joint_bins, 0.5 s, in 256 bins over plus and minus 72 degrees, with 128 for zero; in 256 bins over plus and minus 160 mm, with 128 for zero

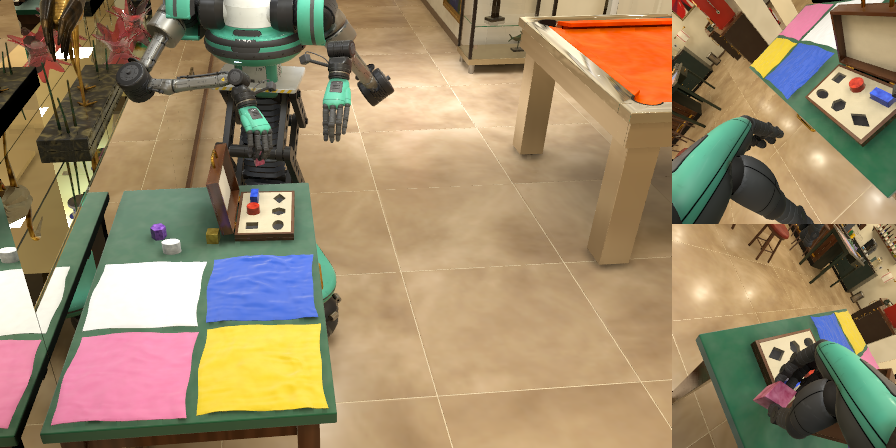R joints 57 23 -82 118 26 -77 43, 363 87 914, 10 -9 -99, 70 71 0, 23, tips 15 28 124, 22 66 126, 4 67 125, -12 62 122, -27 63 109. L joints -7 35 19 144 37 -96 17, 363 300 1007, 0 0 -100, -100 0 0, 96, tips 15 12 123, 21 -106 124, 4 -106 125, -13 -107 122, -28 -104 102. Torso joints 315. Base. Camera 2133 555 1806, -84 -11 -53, -13 99 0

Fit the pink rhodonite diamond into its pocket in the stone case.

137 109 130 84 159 158 82 24 128 128 128 128 128 128 128 128 128 128 128 128 128 128 128 128 128 128 128 128 128 128 255 128 128 128 128 128 128 128 128 128 128 128 128 128 128 128 128 128 128 128
